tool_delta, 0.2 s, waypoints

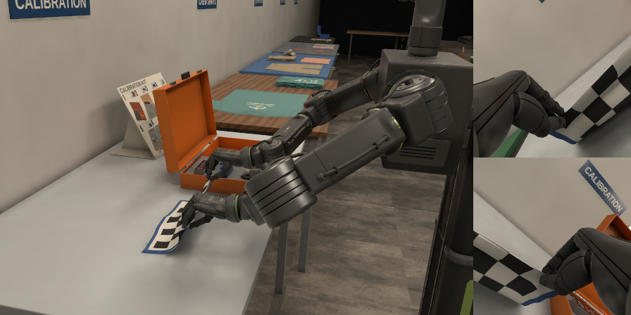R -64 496 1281, -59 79 15, -77 -61 19, 0, tips 12 26 104, 15 37 104, 4 37 104, -11 38 103, -23 40 92. L -99 515 1020, -63 76 15, 74 65 -17, 0, tips 13 -25 104, 19 -37 104, 4 -37 105, -11 -38 102, -23 -40 92. Base. Camera 1402, 1 32 95, 100 -4 0

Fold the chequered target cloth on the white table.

R499445501491500500501t502513496i501494497m500498499r500501500l500500500 L499552502506500500500t501486495i498507497m500504498r500499500l500499500 B500500500
